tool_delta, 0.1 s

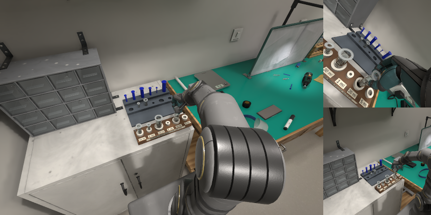R 72 498 469, -1 100 3, -39 -4 92, 19, tips 13 23 104, 20 54 106, 6 55 105. Base. Head -24 46. Camera 603, 0 72 70, 100 0 0

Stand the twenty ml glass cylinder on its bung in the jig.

R501500510499500500485t501505499i500498499m500498499
